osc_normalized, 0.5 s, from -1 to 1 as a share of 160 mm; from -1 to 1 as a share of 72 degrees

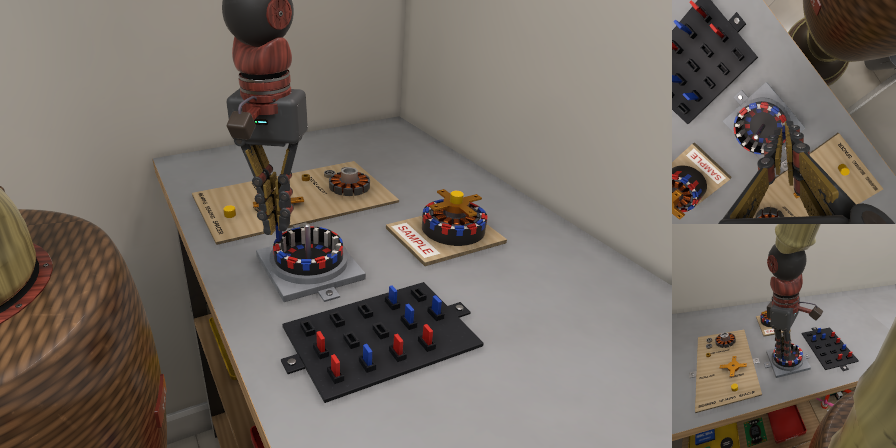R 358 207 78, 2 -1 -100, -92 38 -2, 4. Camera 335 -479 471, 13 85 -51, 99 -16 -1

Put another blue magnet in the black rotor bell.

[-0.002, 0.001, -0.048, -0.001, -0.003, 0.000, 1.00]
